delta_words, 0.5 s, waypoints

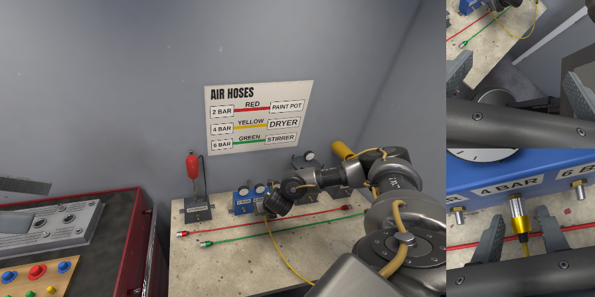R 166 678 534, -8 86 51, 98 -2 19, 41. L -252 199 170, 76 56 32, 56 -34 -75, 110. Base. Camera 735, 0 56 83, 100 0 0

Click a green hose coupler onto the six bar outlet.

R right 52 up 34 near 15 tipaway 1 cw 12 L left 1
